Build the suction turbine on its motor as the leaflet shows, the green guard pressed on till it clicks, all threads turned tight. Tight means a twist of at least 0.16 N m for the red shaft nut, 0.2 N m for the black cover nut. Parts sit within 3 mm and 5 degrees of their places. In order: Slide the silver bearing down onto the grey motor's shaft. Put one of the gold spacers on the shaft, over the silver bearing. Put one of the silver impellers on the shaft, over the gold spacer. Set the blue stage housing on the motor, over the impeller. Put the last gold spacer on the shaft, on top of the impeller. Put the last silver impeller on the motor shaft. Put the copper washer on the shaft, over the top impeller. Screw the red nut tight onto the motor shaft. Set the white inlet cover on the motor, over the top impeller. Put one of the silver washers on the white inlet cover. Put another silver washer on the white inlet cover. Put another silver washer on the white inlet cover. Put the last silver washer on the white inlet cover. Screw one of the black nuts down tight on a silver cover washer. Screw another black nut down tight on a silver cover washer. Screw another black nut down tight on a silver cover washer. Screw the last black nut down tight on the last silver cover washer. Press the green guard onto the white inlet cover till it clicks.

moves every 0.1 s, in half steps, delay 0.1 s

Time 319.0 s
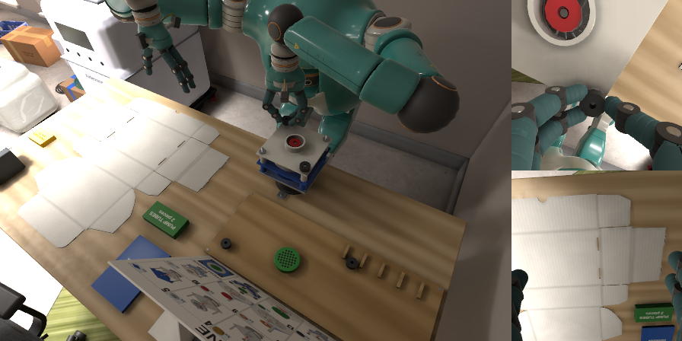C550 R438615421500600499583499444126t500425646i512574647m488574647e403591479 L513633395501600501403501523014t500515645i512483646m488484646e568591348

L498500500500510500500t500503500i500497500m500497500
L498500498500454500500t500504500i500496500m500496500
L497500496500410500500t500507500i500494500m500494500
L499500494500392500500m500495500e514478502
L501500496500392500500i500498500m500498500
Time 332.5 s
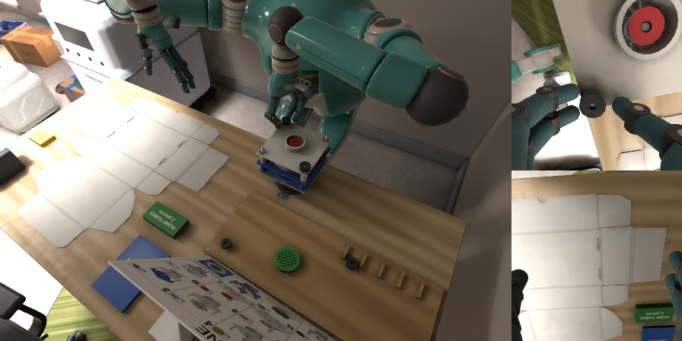C550 R438615421500600499583499444126t500425646i512574647m488574647e403591478 L513633394501600501432502427030t500523645i512476647m488476646e572586349

L502500500500392500500
L502500502500390500500
L502500502500390500500
L502500502500392500500e509476507
L502500502500392500500
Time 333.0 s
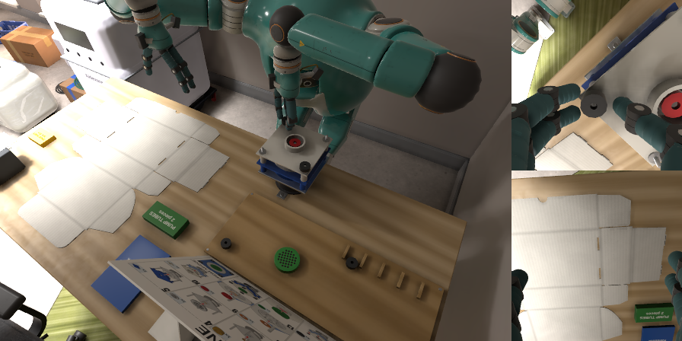C550 R438615421500600499583499444126t500425646i512574647m488574647e403591478 L514633394501600501529501404029t500524645i512477647m488477646e574581350

L500500502500390500500
L500500502500390500500e507474509
L500500502500390500500
L500498502500390500500
L498500502500392500500
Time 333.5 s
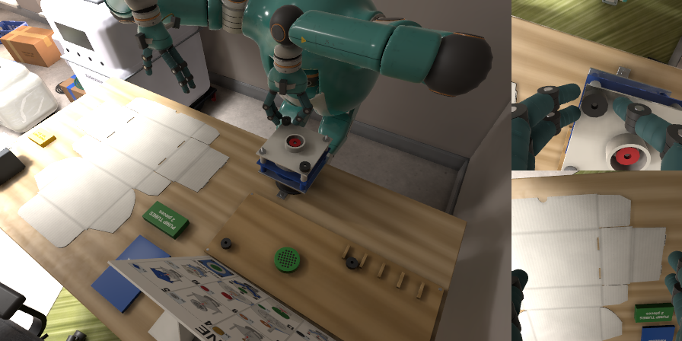C550 R438615421500600499583499444126t500425646i512574647m488574647e403591478 L514633394501600501597499477029t500524645i512477647m488477646e576574353

L498500502500392500500e503478510
L498500502500392500500
L498500502500390500500
L498500502500390500500e504476512
L498500500500390500500
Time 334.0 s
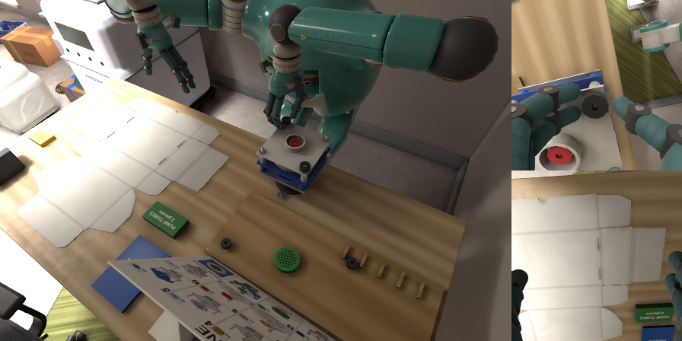C550 R438615421500600499583499444126t500425646i512574647m488574647e403591478 L514633395501600502569498572029t500524645i512477647m488477646e576569355

L498498500498392500500
L498500498498392500500e502476512
L498500498500390500500t500497500i500504500m500504500
L498500498500390500500t500496500i500505500
L498500498500400500500t500496500i500505500m500504500e504480512
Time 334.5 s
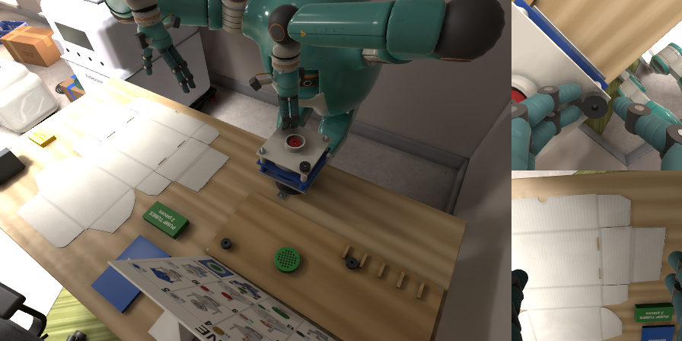C550 R438615421500600499583499444126t500425646i512574647m488574647e403591478 L513633395501600501473499596028t500523645i512478647m488478646e577562358

L500500498500438500500t500496500i500505500m500504500
L500500500500478500500t500496500i500505500m500504500
Lt500496500i500505500m500499500
Lt500499501i500502500m500499500
L500500502500508500500t500494498i500506498m500507498
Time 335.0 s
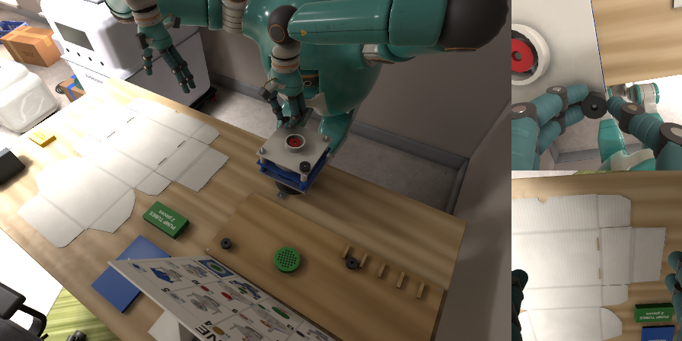C550 R438615421500600499583499444126t500425646i512574647m488574647e403591478 L513633394502600502431500572018t500518645i512484647m488481647e577560360

L500500502500546500500t500487494i500511495m500512496
L500500502500588500500t500492496i500508496m500509497
L502500502500606502500t500491496i500509496m500509497e501518490
L502500502500610502500t500489495i500511496m500510497
L502500502500610500500t500487494m500511496
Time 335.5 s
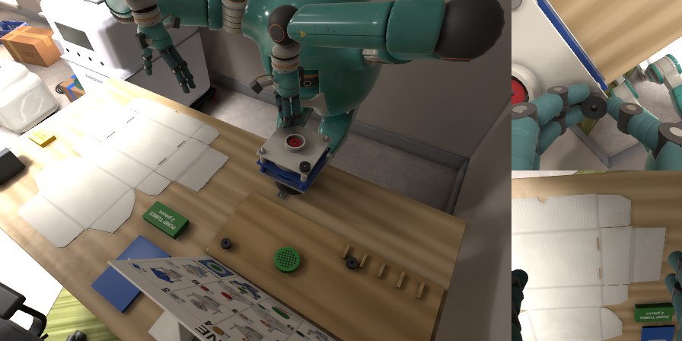C550 R438615421500600499583499444126t500425646i512574647m488574647e403591478 L513633395501600502479499598015t500516645i512485646m488483646e577563358

L502498500500610500500i500511496
L504498499500608500500t500487495e499518492
L504500497500610500500
L502500498500610500500t500486494i500511496m500511496
L502498498500608500500t500483493i500513495m500513496e499518492
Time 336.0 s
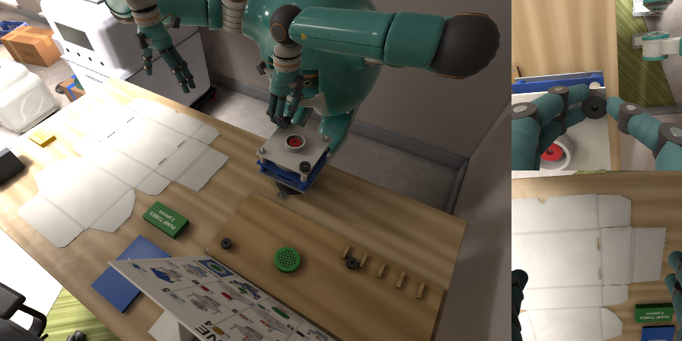C550 R438615421500600499583499444126t500425646i512574647m488574647e403591479 L514633395501600502574498567015t500516645i512486646m488483646e577569355

L501498496500608500500t500481492i500514494m500515495
L501500496500610500500t500481491i500515494
L499500496500610500500e495518493
L499498494498610500500
L497498494498610500500
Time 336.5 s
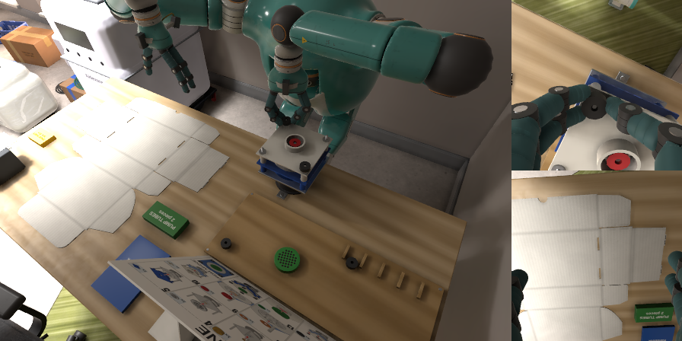C550 R438615421500600499583499444126t500425646i512574647m488574647e403591478 L514633395501600502595500470014t500516645i512486646m488483646e576575352

L497500494500610500500e495522493
L495500495500608500500
L495498497500608500500
L495498497500608500500e491518495
L494498497500610500500
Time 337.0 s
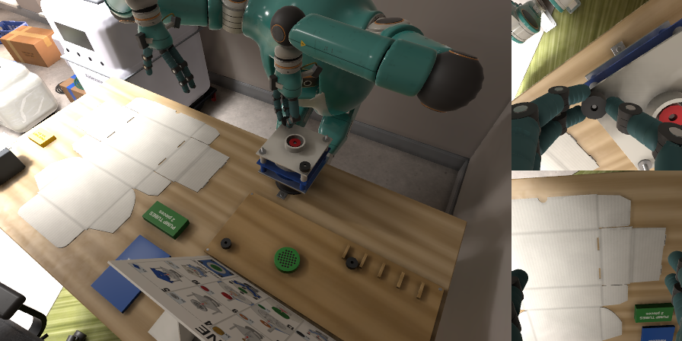C550 R438615421500600499583499444126t500425646i512574647m488574647e403591478 L514633394501600502523502403014t500516644i512486646m488483646e574581350

L494498499498610500500
L494498499498610502500e489520495
L494498501500610502500
L494498501500608500500m500516494e487520496
L494498503500608500500
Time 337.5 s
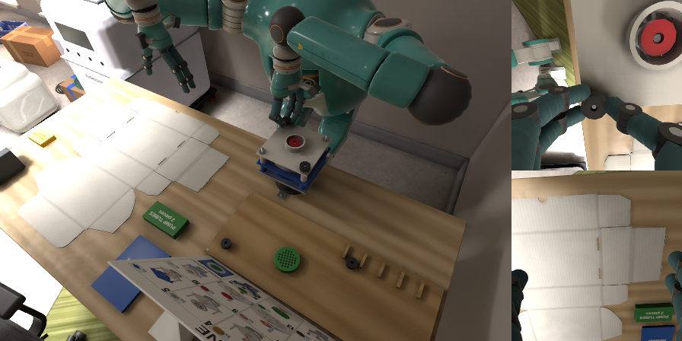C550 R438615421500600499583499444126t500425646i512574647m488574647e403591478 L514634394501600502427502432014t500515644i512486646m488483647e572587349

L494498503500610500500t500486494i500512495m500512495e486518498
L496498503500610502500t500495498i500504499m500504499
L497498505500602502500t500501500i500499500m500499500
L498500502500562500500t500502500i500498500m500498500
L498500502500510500500t500503500i500497500m500497500
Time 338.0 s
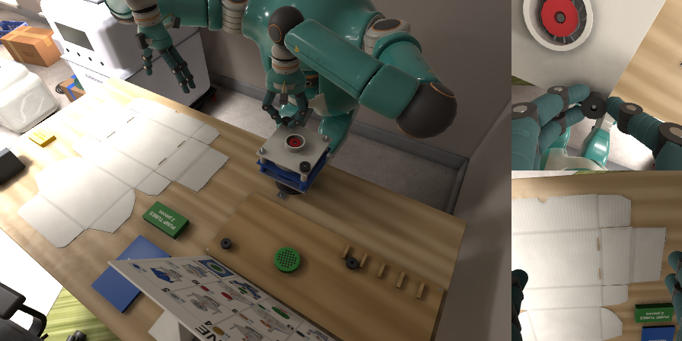C550 R438615421500600499583499444126t500425646i512574647m488574647e403591478 L513633394501600502404501526016t500517645i512485647m488482647e568593348

L500500500500454500500t500504500i500497500m500496500e508486501
L500500498500412500500t500505500i500494499m500496499
L500500498500394500500i500495500m500498500
L502500498500390500500t500503501e513474504
L502500498500390500500i500499500
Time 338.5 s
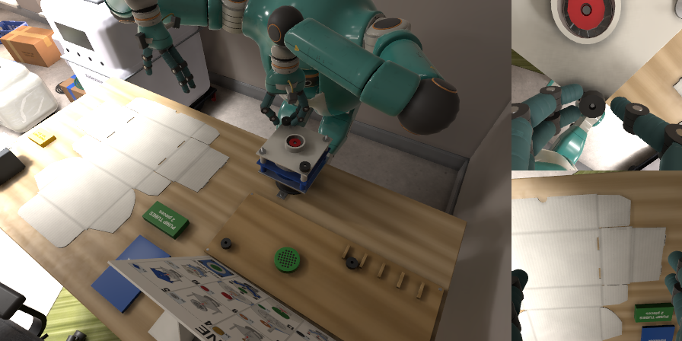C550 R438615421500600499583499444126t500425646i512574647m488574647e403591478 L513633394501600502402502480027t500522645i512478646m488477646e570591348

L504500499500390500500
L504500499500392500500e511474507
L502500500500392500500
L502500500500390500500
L502500500500390500500e509476507
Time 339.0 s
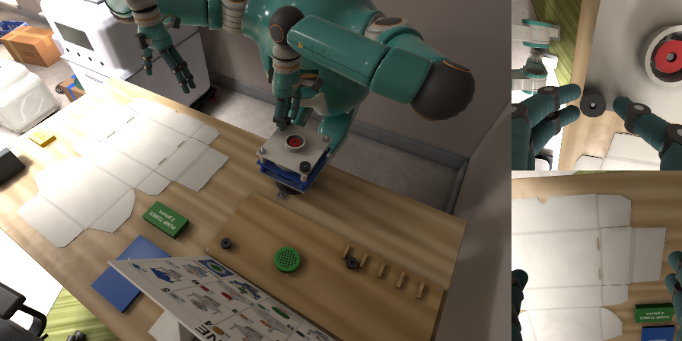C550 R438615421500600499583499444126t500425646i512574647m488574647e403591479 L514633394501600501468502405030t500524646i512477646m488477647e573584350

L502500502500390500500
L502498502500392500500
L502500502500392500500e509478507
L500500502500390500500
L500500502500390500500
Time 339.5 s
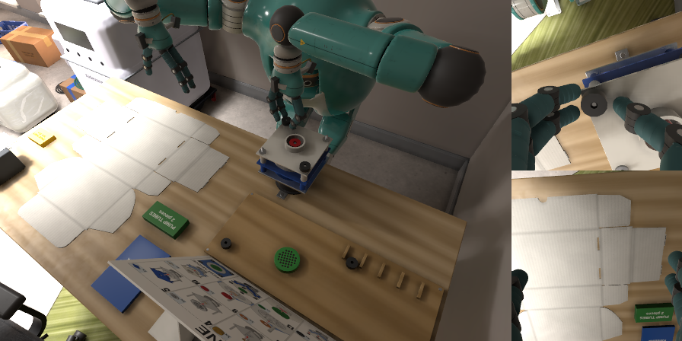C550 R438615421500600499583499444126t500425646i512574647m488574647e403591478 L514634394501600501566500425030t500524646i512477646m488477647e575578351

L500500502500392502500e505478509
L500500502500392500500
L501498504502390500500
L498500502500390500500e507478507
L498500500500392500500
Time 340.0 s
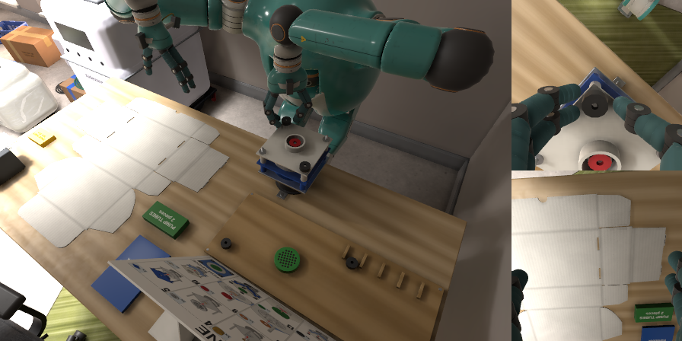C550 R438615421500600499583499444126t500425646i512574647m488574647e403591478 L514633395502600502598498519030t500524646i512477646m488477647e576572353

L498500502500392500500
L498500502500390500500e504476512
L498500500500390500500
L498500500500390500500
L498500500500390500500e502478512
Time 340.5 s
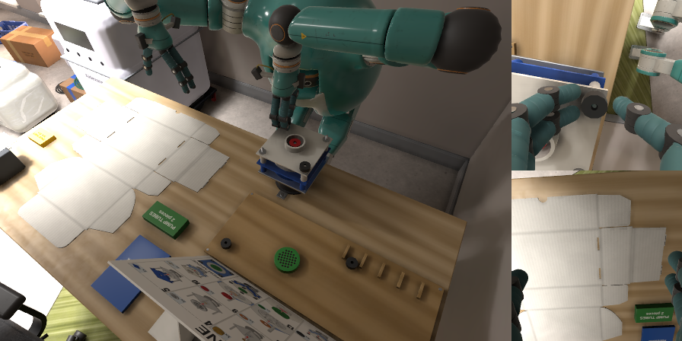C550 R438615421500600499583499444126t500425646i512574647m488574647e403591478 L514633395501600502533498594030t500524646i512477646m488477647e577566356

L498500498498392500500t500495500i500504500m500505500
L498500498498392500500t500494500
L498500498500398500500t500494500i500505500m500506500e502478514
L500500498500436500500t500494500i500505500m500506500
Lt500494500i500505500m500501500
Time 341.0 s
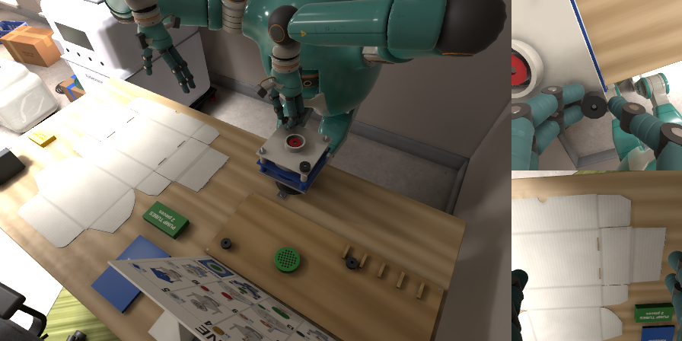C550 R438615421500600499583499444126t500425646i512574647m488574647e403591478 L513634395501600501437500578020t500519646i512481646m488481647e577560360

L500500500t500499499i500505500
L500500500500500500500t500500499i500502500
Lt500490496i500505498m500509497
L500500500500508500500t500482493i500510496m500515495
L500500502500546500500t500478490i500514494m500518493
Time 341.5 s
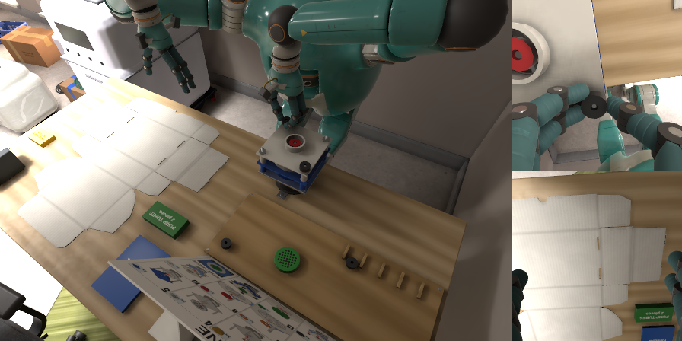C550 R438615421500600499583499444126t500425646i512574647m488574647e403591478 L513633395501600501430500572015t500516645i512485647m488483647e577560360

L502500502500586500500t500478490i500515494
L502500500500604500500m500518493e500518488
L502498500500608500500t500478489i500516493
L502498500500608500500t500475487i500518492m500520492
L502500498500608500500t500473485i500520491m500522490
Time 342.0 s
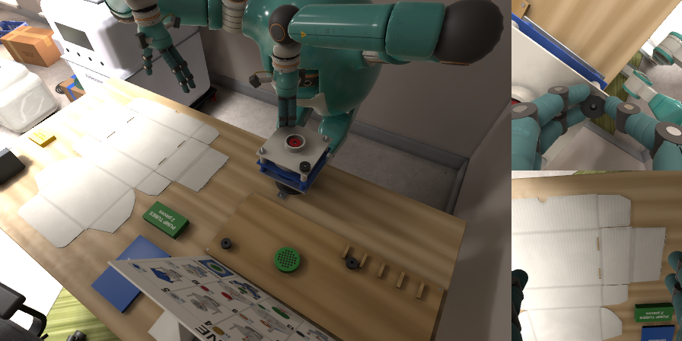C550 R438615421500600499583499444126t500425646i512574647m488574647e403591478 L513634395501600501508499600013t500514645i512486646m488483647e577564357

L502498498500606500500t500472484i500521490m500523490e501516492
L502498498500606500500
L502498498500608500500
L499498496500608500500e499520490
L499498496500608500500
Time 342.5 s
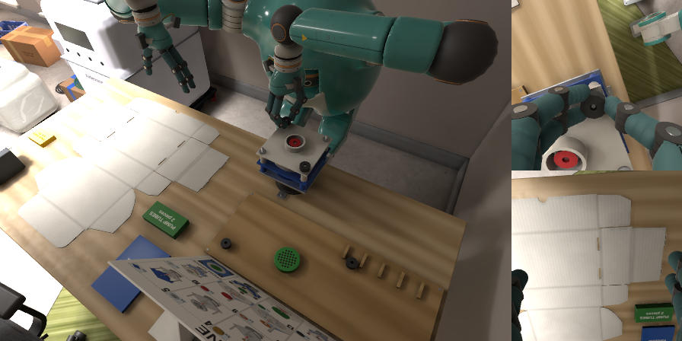C550 R438615421500600499583499444126t500425646i512574647m488574647e403591478 L514634395501600501589498545012t500514645i512486646m488484646e577570354

L499498496500608500500
L497498496500608500500e497518492
L497498496500606500500
L497498496500606500500
L495498497500608500500e493516495
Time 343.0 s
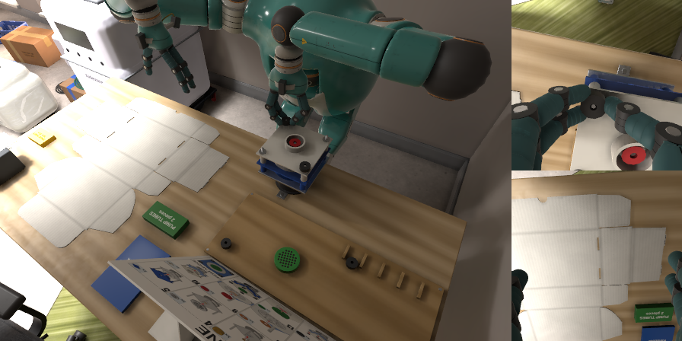C550 R438615421500600499583499444126t500425646i512574647m488574647e403591479 L515634394501600502585500448012t500514645i512486646m488484646e576576352

L495498497500608500500
L496498499500608500500
L496498499500608500500
L496498499500600500500e491516495
L496498501500562500500
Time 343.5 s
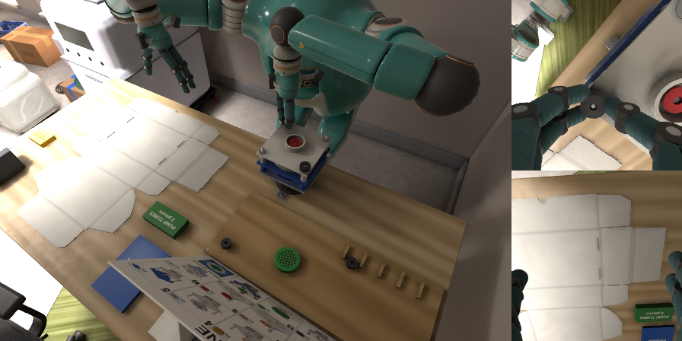C550 R438615421500600499583499444126t500425646i512574647m488574647e403591478 L514634394502600502500502400012t500514645i512486646m488484646e574582350

L498498500500522502500
hold
L498498500498502500500
hold
L498498500500506500500
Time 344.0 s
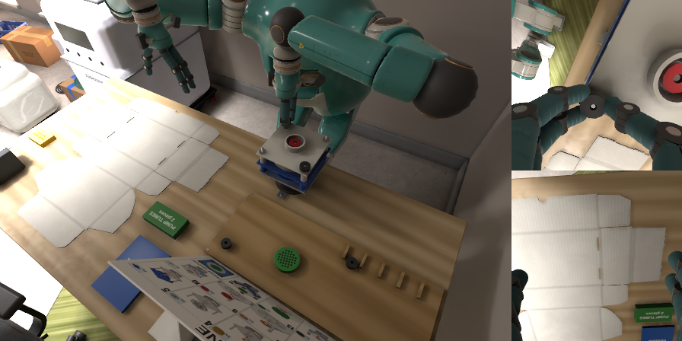C550 R438615421500600499583499444126t500425646i512574647m488574647e403591479 L514634394501600501482502402012t500514645i512486646m488484646e573583350

L498498500500534500500
L496498501500560500500
L496498501500546500500
L498498500500518500500
hold
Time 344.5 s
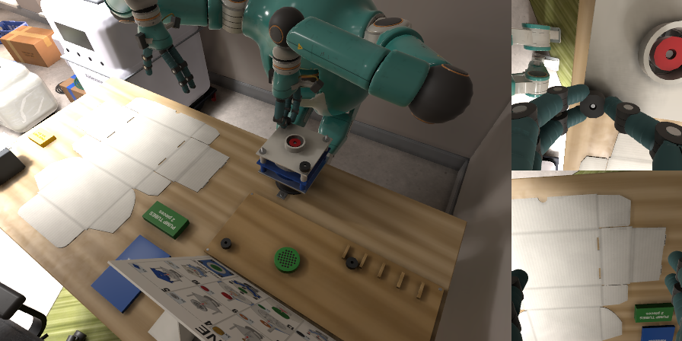C550 R438615421500600499583499444126t500425646i512574647m488574647e403591479 L514634393501600502453502412012t500514645i512485646m488484646e572585349

hold
L498498502500544500500e500502498
L498498502500580500500
L498498502500558500500
L498498500500522500500
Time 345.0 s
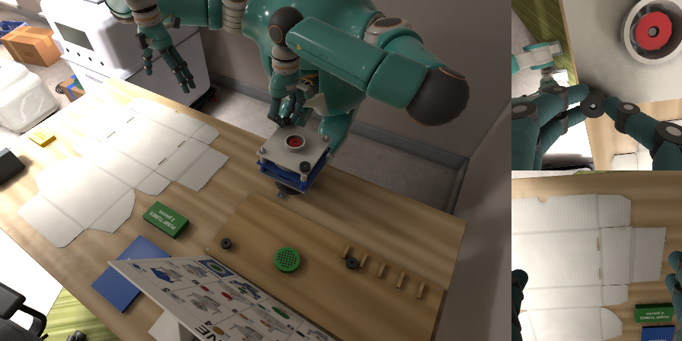C550 R438615421500600499583499444126t500425646i512574647m488574647e403591478 L513634394501600502426502433012t500514645i512485646m488484646e572587349

L500498500t500473485i500524488
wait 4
L502496500
hold
hold
Lt500486494i500513495m500511496
Lt500499500i500501500m500501500
Lt500501500i500499500m500499500
Lt500502500i500498500m500497500
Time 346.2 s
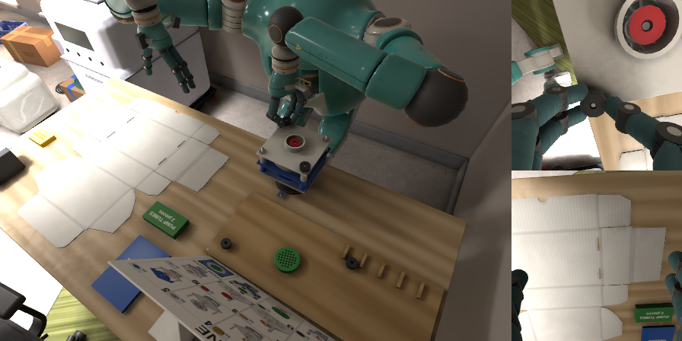C550 R438615421500600499583499444126t500425646i512574647m488574647e403591478 L513634394501600502424502435015t500515646i512484647m488484647e571587349

Lt500503499i500497499m500497499
Lt500508499i500492499m500493499
Lt500509499i500493500m500492499
Lt500507500m500495500
hold
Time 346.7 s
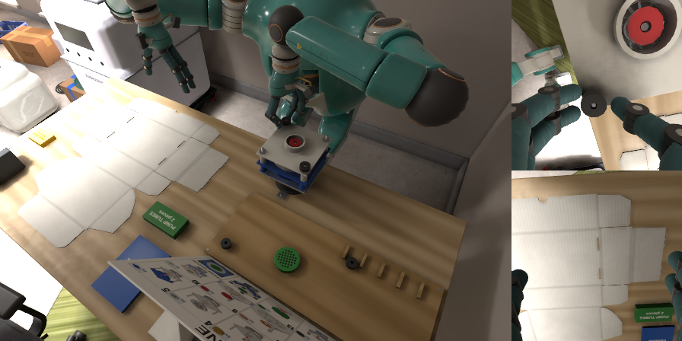C550 R438615421500600499583499444126t500425646i512574647m488574647e403591478 L513633394501600502423502436030t500524645i512477646m488476646e571587349

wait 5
L500502500
hold
hold
hold
L500486500
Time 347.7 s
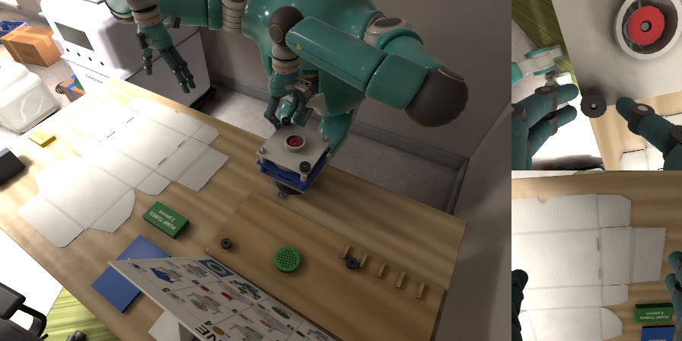C550 R438615421500600499583499444126t500425646i512574647m488574647e403591478 L513633394501600502423502436035t500527645i512475646m488474646e571587349

L498474498500496500500
L487468480500476500500
L476470459500456500500
L467480440500444500500e505486503
L460492429500434500500e500492502
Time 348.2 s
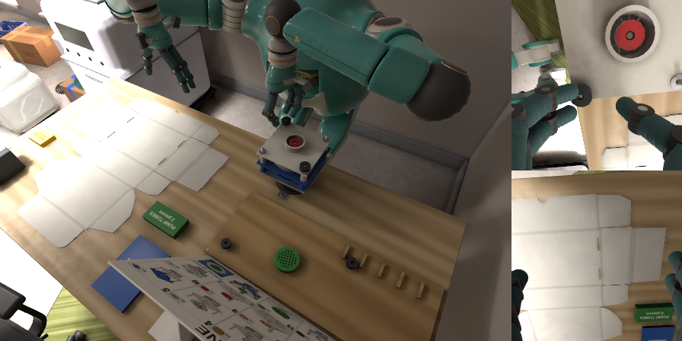C550 R438615421500600499583499444126t500425646i512574647m488574647e403591478 L511627389501600502435502424035t500527645i512475646m488474646e571584349

L457498423498426500500e492498501
L457502421498420500500e488498502
L457504421498414500500e484498502
L457510423498410500500e482498503
L457520427498408502500
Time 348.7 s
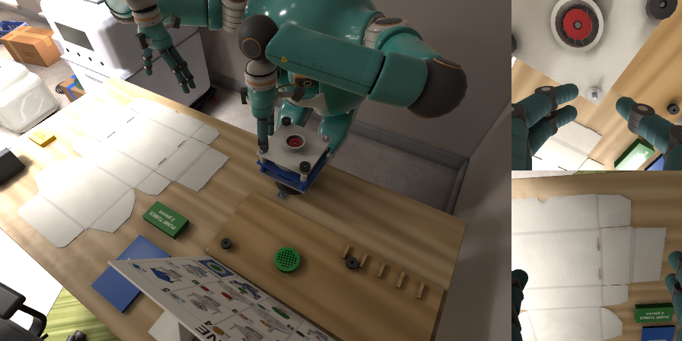C550 R438615421500600499583499444126t500425646i512574647m488574647e403591478 L499627368502600502503502400035t500527645i512475646m488474646e569583350

L460530429498408502500
L463544435500410500500
L465552438500410500500e470520500
L467556440498412500500e472516502
L465554440498416500500
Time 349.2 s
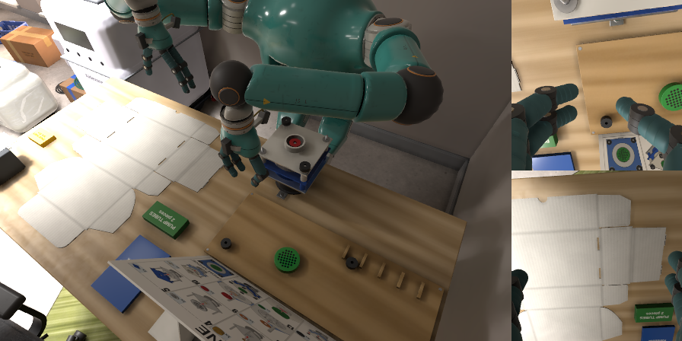C550 R438615421500600499583499444126t500425646i512574647m488574647e403591478 L488637349501600502579500438035t500527645i512475646m488474646e561587350

L465556440498422500500
L467558440498430502500
L470552444498438502500
L473546449500448500500
L479534463498470500500
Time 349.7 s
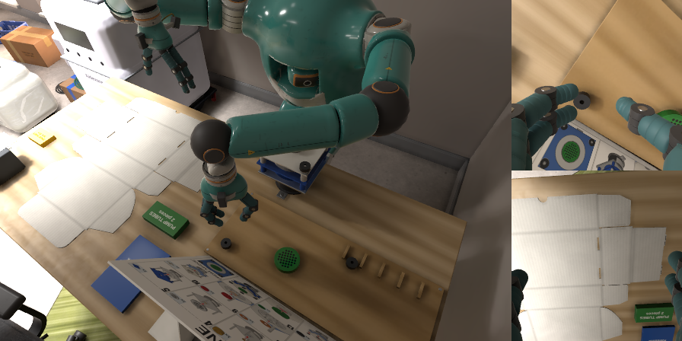C550 R438615421500600499583499444126t500425646i512574647m488574647e403591479 L479652333501600502600499505035t500527645i512475646m488474646e550595352

L484524476498488500500
L492512487
hold
hold
hold
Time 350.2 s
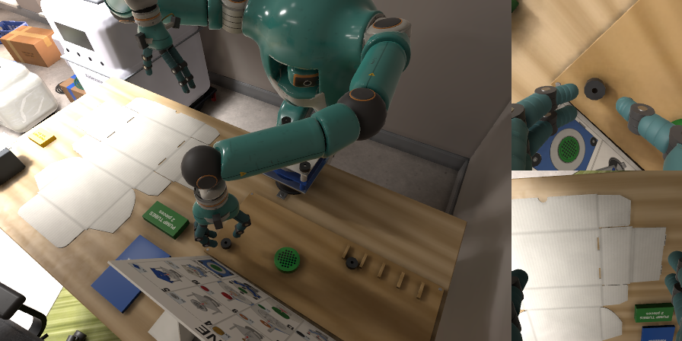C550 R438615421500600499583499444126t500425646i512574647m488574647e403591478 L475658327501600502598499520035t500527645i512475646m488474646e544598354

L500512502
L500526502
L500530500
L500526500e500506500
L500520500
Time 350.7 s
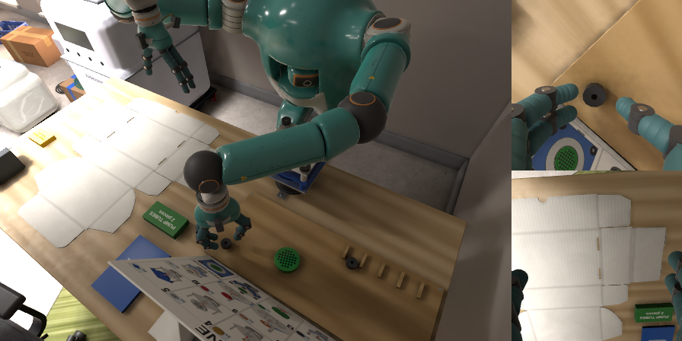C550 R438615421500600499583499444126t500425646i512574647m488574647e403591479 L475662327501600501598499520035t500527645i512475646m488474646e544601354

L500512500t500497500i500504500m500504500
L500510500t500496500
L500506500t500496500i500504500m500504500
Lt500496500i500504500m500504500
Lt500496500i500504500m500504500
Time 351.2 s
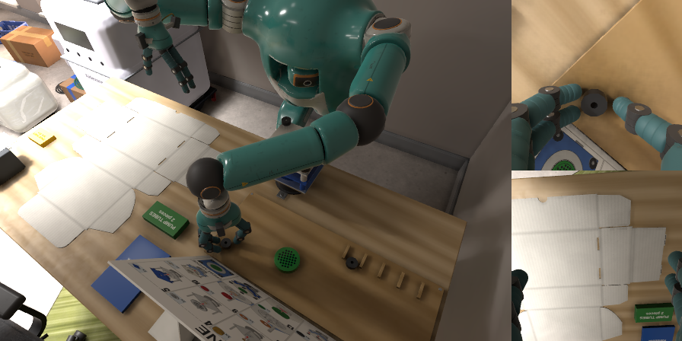C550 R438615421500600499583499444126t500425646i512574647m488574647e403591479 L475666327501600501598499520028t500523645i512479646m488477646e544602354

Lt500496500i500504500m500504500
Lt500496500i500504500m500504500
Lt500496500i500504500m500504500
Lt500501500i500500501m500504500
Lt500498499i500502499m500502499
